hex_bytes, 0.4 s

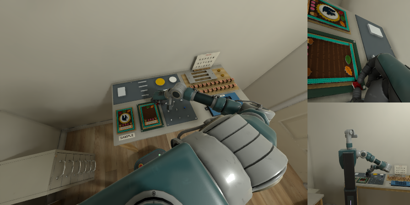R 25 643 352, -3 100 1, -94 -4 35, 4, tips 18 32 106, 19 57 108, 7 43 68, -10 41 60, -22 40 55. Base. Head -28 60. Camera 667, 0 87 49, 100 0 0

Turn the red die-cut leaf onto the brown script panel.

8818BB805825823459FE2800800800800800800800800800800800800800800800800800800800800
